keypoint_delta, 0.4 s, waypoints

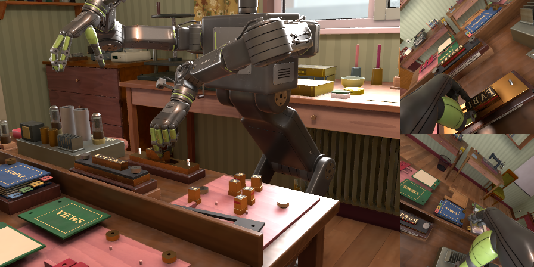R -314 86 1076, 0 100 0, -74 0 -67, 96, tips 15 -12 123, 21 106 124, 4 106 125, -13 107 122, -28 104 102. L -106 323 1049, -1 100 0, 62 1 78, 8, tips 15 -31 124, 16 -62 125, 7 -45 63, -10 -43 56, -22 -42 50. Base. Camera 375, -1 25 97, 100 3 0

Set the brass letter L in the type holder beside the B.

R500500500 L500502500497500497502500504t500501500i500499500m500500500r500500500l500500500 B500500500
